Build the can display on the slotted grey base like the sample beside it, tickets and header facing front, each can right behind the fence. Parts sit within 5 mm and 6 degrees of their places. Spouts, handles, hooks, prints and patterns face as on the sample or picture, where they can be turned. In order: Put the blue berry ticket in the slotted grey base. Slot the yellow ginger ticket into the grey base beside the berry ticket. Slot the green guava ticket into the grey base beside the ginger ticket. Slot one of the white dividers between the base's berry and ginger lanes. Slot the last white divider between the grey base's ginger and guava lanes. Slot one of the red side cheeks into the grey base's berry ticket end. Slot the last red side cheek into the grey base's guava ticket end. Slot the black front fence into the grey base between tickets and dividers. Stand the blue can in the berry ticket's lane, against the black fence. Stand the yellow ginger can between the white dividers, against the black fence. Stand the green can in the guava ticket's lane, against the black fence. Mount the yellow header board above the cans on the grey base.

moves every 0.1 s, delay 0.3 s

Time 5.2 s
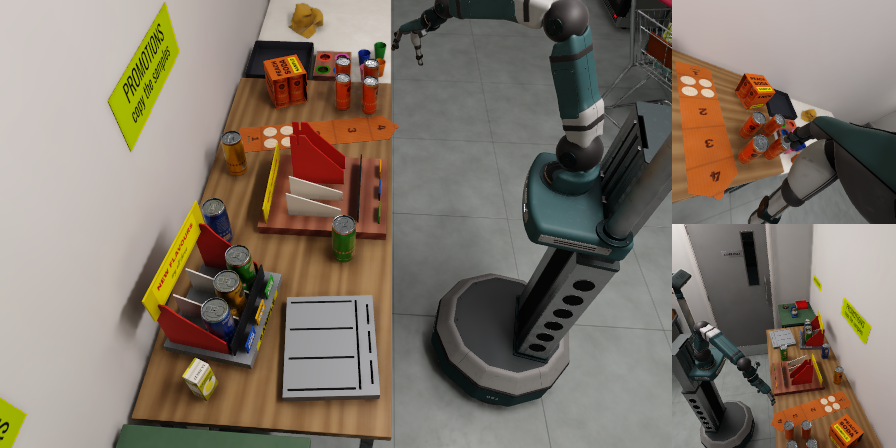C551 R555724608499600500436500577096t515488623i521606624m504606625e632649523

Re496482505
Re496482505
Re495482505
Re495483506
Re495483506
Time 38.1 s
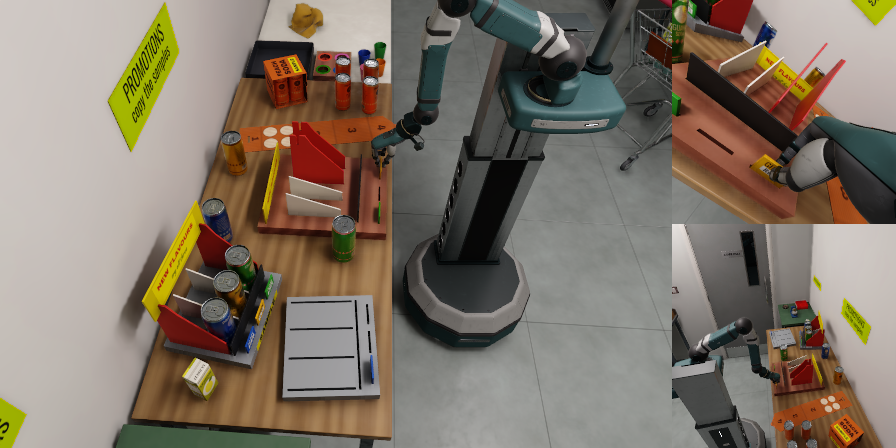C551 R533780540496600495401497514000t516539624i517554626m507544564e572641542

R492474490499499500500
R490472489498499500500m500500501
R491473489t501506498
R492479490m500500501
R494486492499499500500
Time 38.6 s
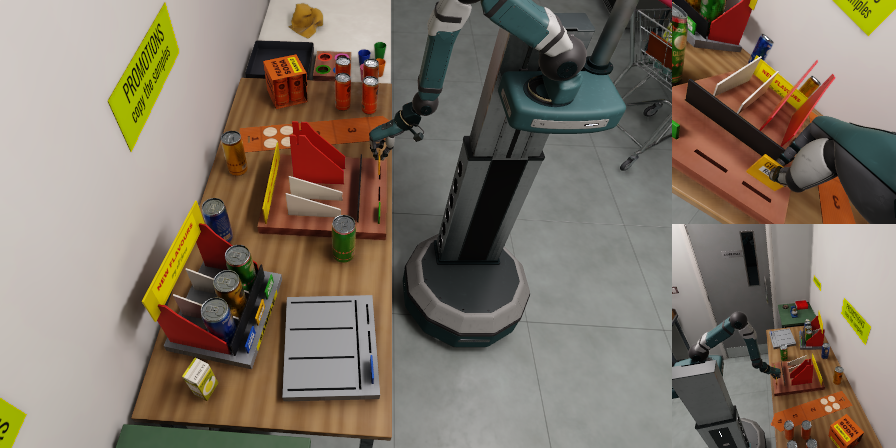C551 R530769536496600493401497513000t516538624i517554626m507544565e578631539

R496493496
hold
hold
hold
B502500501
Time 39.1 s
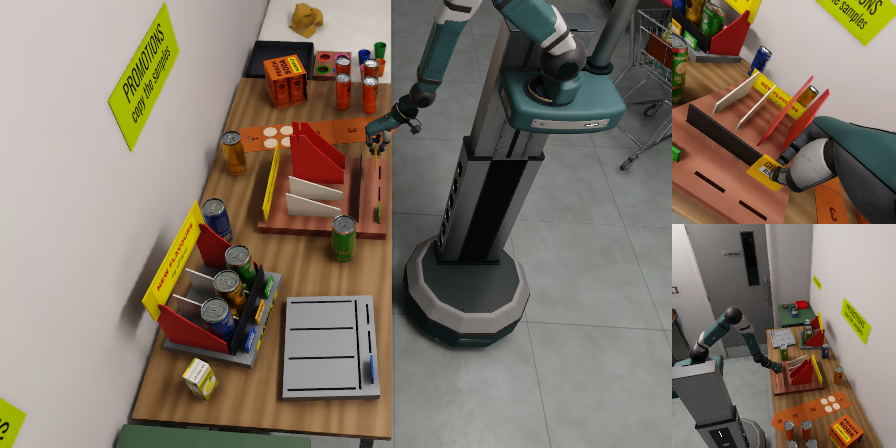C551 R528762533497600492401498513000t516538624i517554626m507544566e582626537

B508500500
B516500500
B525500498
B534500498
B543500497
B550500497
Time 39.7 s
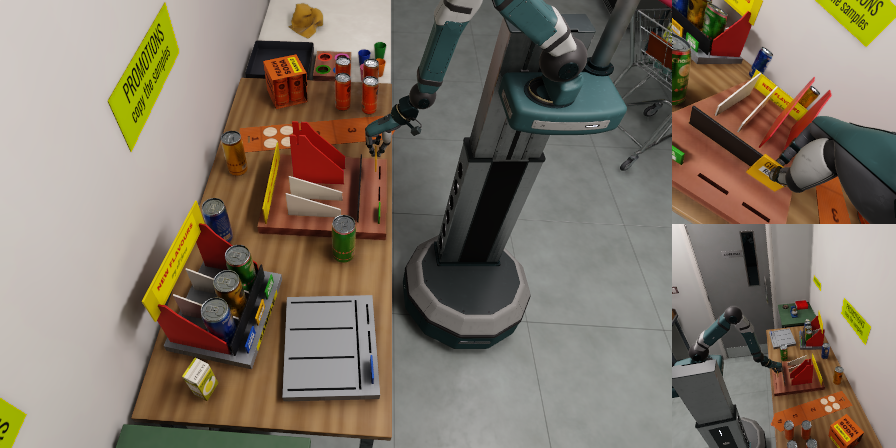C551 R528762529497600492401498513000t516538624i517554626m507544566e582626531

B555500496
B561500496
B566500496
B570500496
B572499495
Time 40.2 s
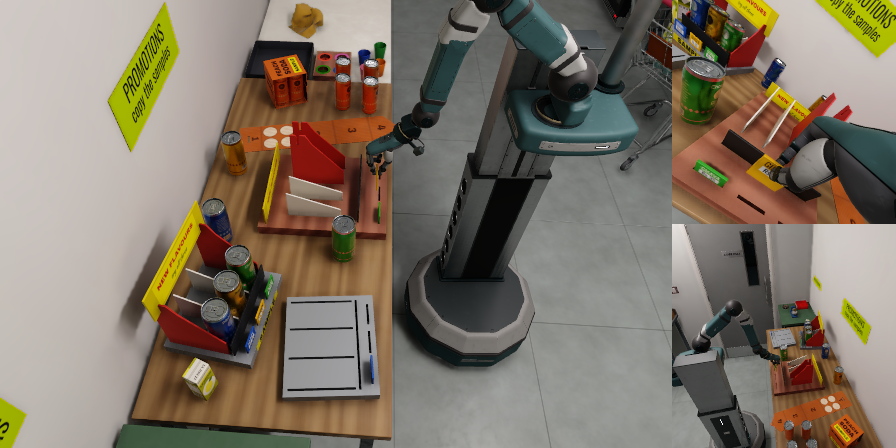C551 R527762509496600492401498513000t516538624i517554626m507544566e582626512

B574499495
B574500497
B574500498
B572500496
B569499495
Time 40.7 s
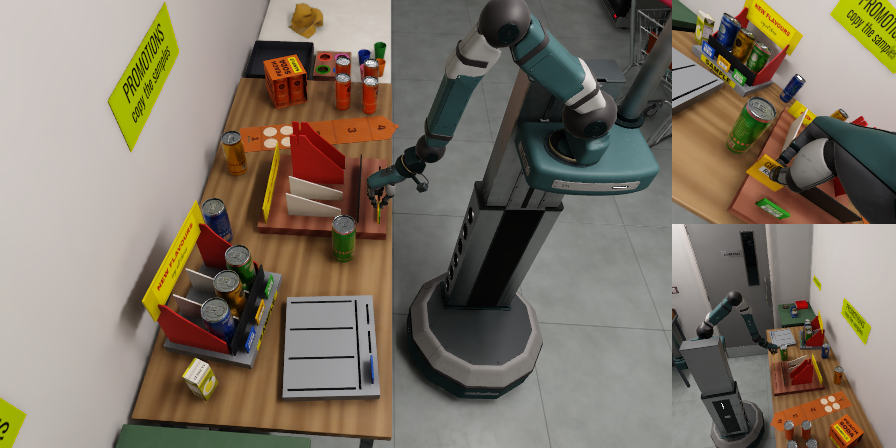C551 R526762471496600492401498515000t516538624i517554626m507544566e581626470

B565500497
B560500498
B554500498
B547500496
B539500498
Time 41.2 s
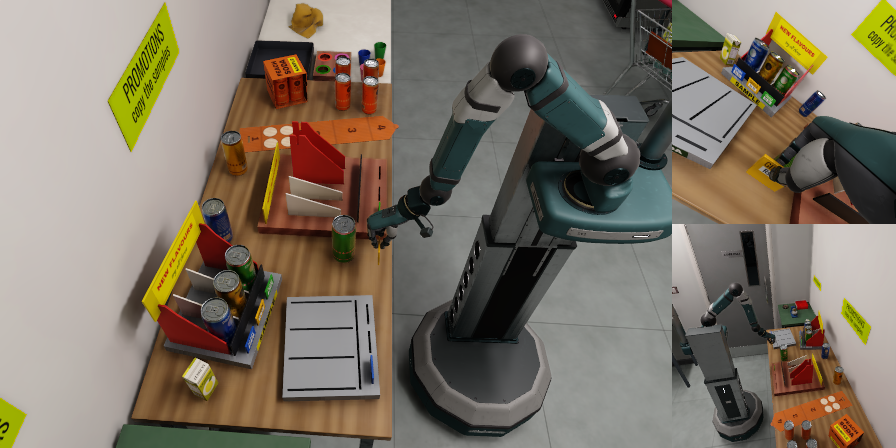C551 R525762440496600492401498516000t516538624i517554626m507544566e580626442

B531500498
B523500498
B515500499
hold
hold
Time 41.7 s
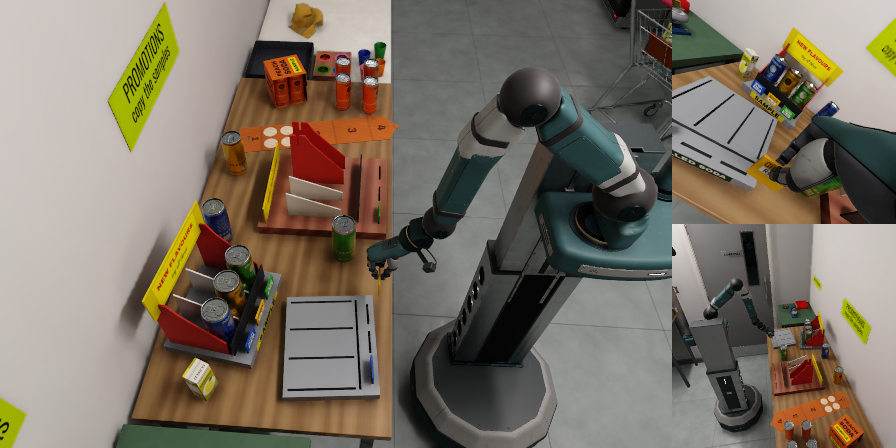C551 R524762417496600492401498517000t516538624i517554626m507544566e579626419

hold
hold
hold
R499499493
R499499487499498501500
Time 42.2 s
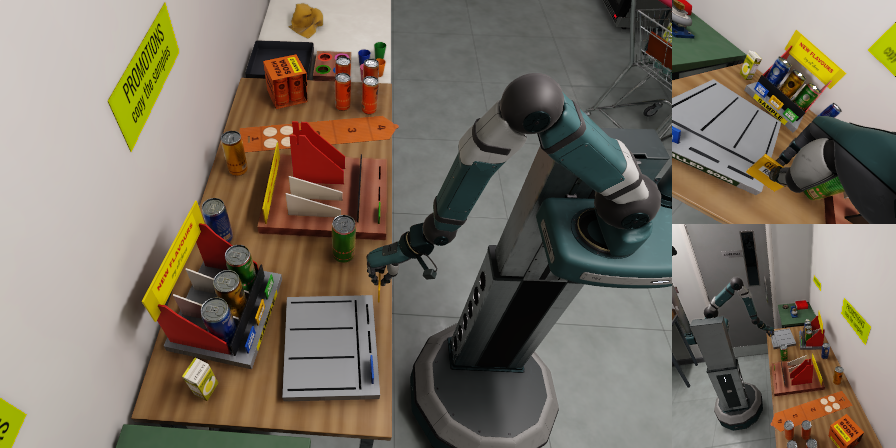C551 R524762414496600492402498517000t516538624i517554626m507544566e578626416

R498502477498497501500
R498508468497496501500
R496513461497495502500
R495517460497494502500
R496518464497495502500
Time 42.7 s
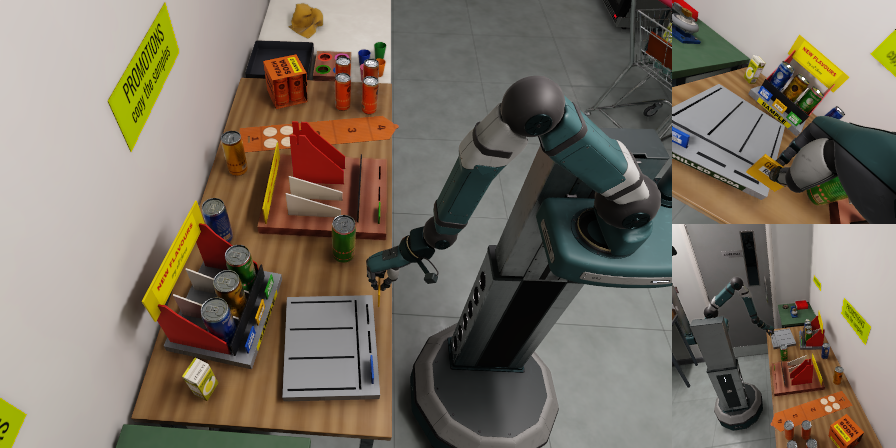C551 R523763407496599490401497514000t516538624i517554626m507544566e577627411

R498518469497496502500
R499516478
R499513486498499500500
R498509493
R498507497t502505499
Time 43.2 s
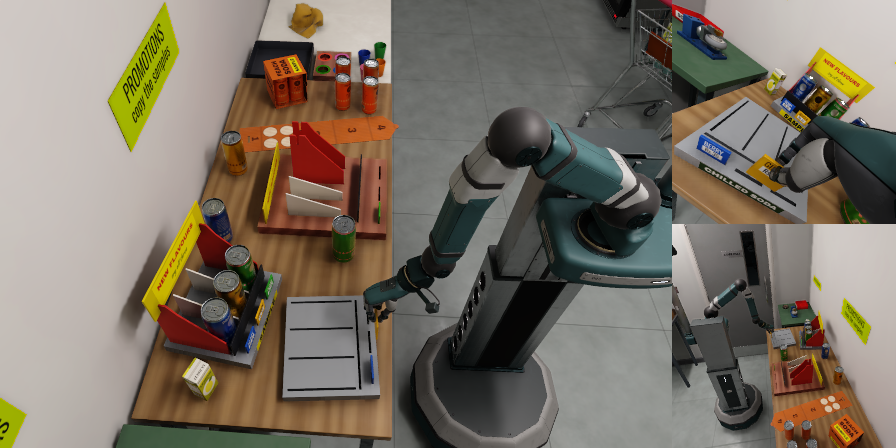C551 R521771391494599485400494507000t516538624i517554626m507544566e572635403

hold
hold
R500500500
hold
hold
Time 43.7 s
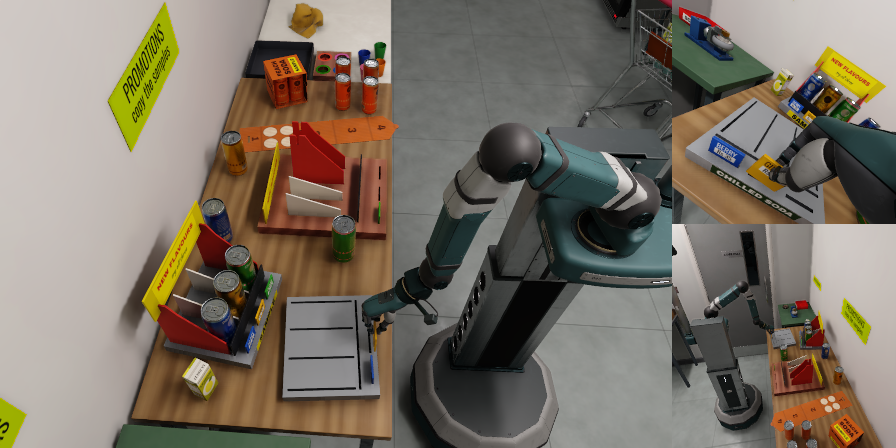C551 R520775387494598483400495506000t516538625i517554626m507544566e569639400

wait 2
R499501501502498500500
R497502501503496500500
R496503502503497500500
R496504502502498500500
R496505501
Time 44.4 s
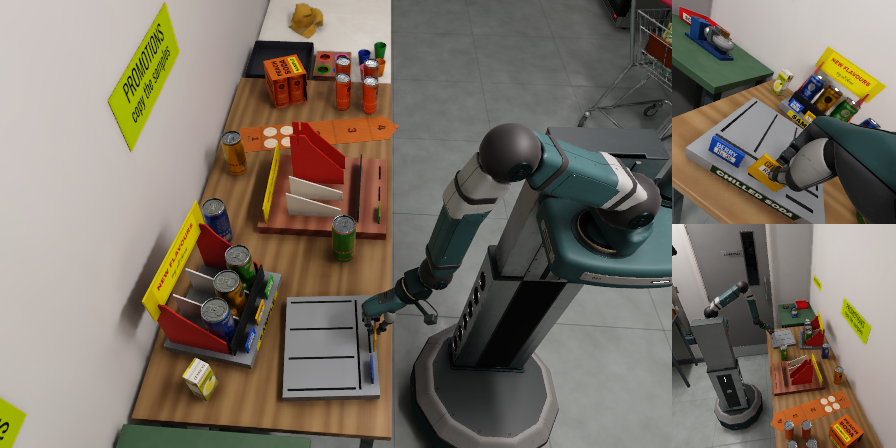C551 R520776387494599484400495505000t516538625i517554626m507544566e569639400

R497506500501499500500
R498507500
R498507500
R498506501
R500505502500501500500
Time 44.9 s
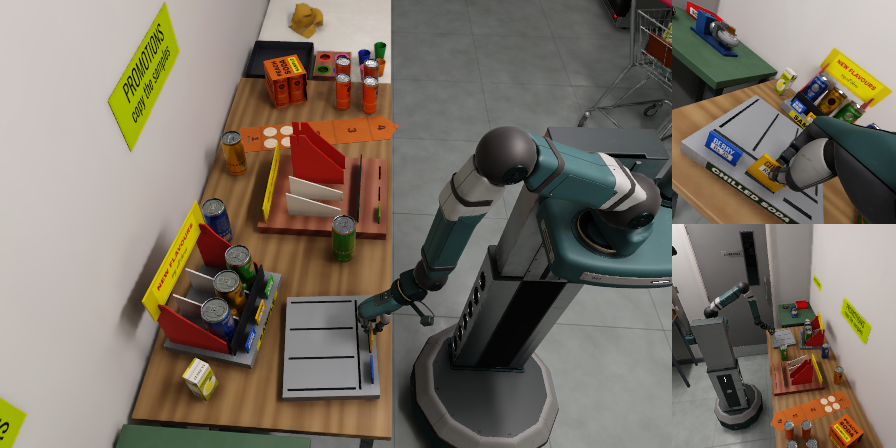C551 R518778388494599488400494501000t516538625i517554626m507544566e568642401

R501505501
R501504500
R501503500500500500500
hold
R500500500
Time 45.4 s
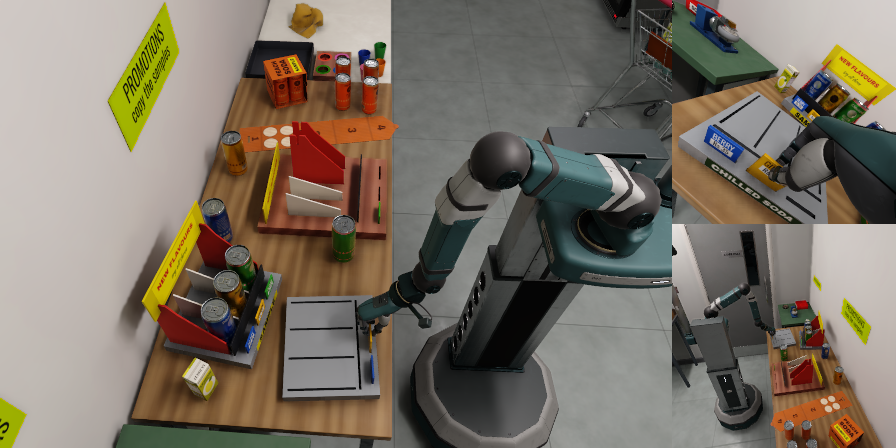C551 R518781389495599488400495501000t517538625i517554626m507544566e567644401

hold
hold
R500503499
R500506498
R500508498500499500500t500506498i500495498
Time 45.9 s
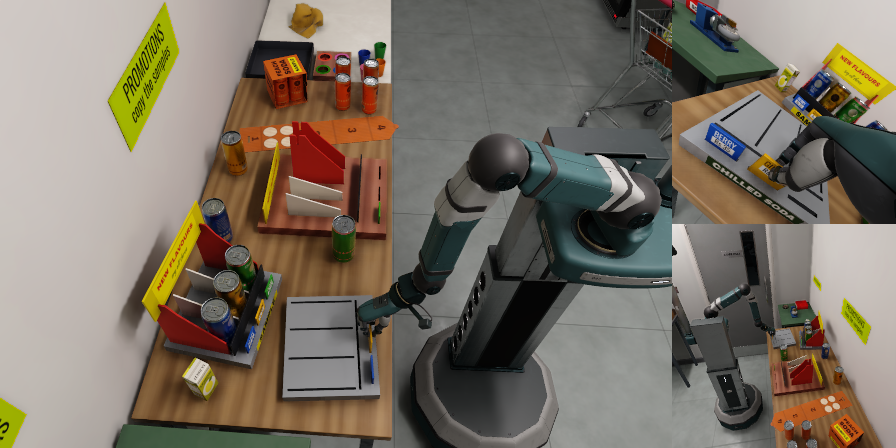C551 R518782388495599488400495501000t517538625i517554626m507544566e566645401

R500507498t500504499i500496499
Rt500501500i500499500
Rt500499500i500501500
Rt500497500i500503500
R500499500t501495500i500505500
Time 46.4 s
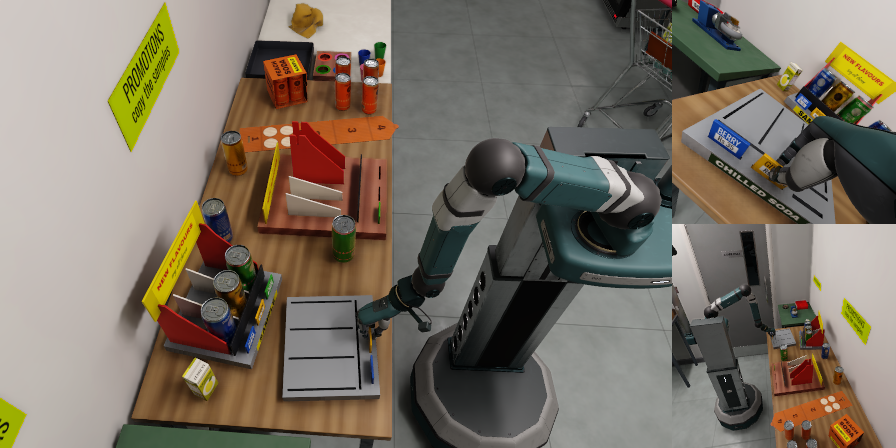C551 R518785388495599488400495500000t516538625i516554626m507544566e565648400

R500496500t500492499i499509499m500500502
R500492500t499495500i499506500m500501504
R500487500t499498500i499504500m500499506
R501483501t499498500i499503500
R502483505m500499504
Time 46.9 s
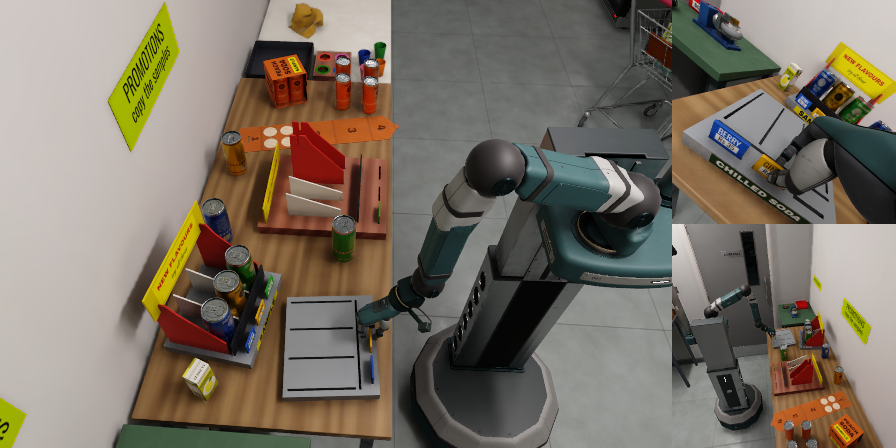C551 R518784388495599488400495500004t516533625i516559626m507544566e565647400

R504485511501501499500
R506487521502503499500
R509488531502504499500
R511489539502506500500
R512491542503506500500
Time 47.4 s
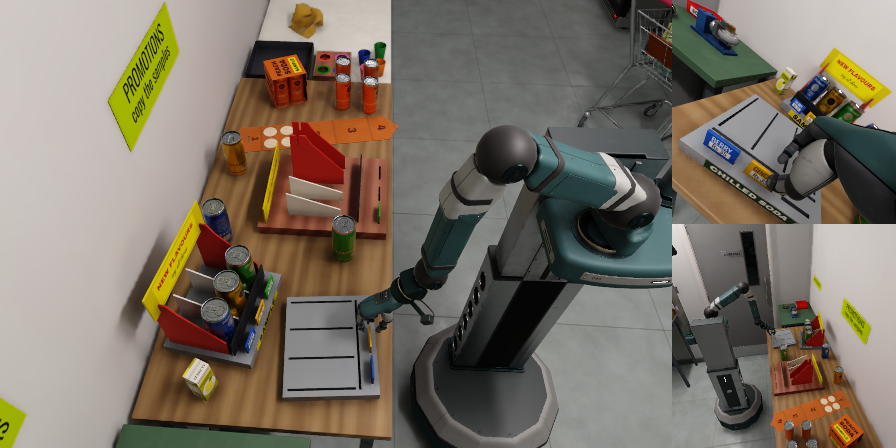C551 R519777390495599489400495501010t515529624i515565626m507543573e569640402

R512496538503506499500
R510500532502505499500
R507503524502504499500
R504505516
hold
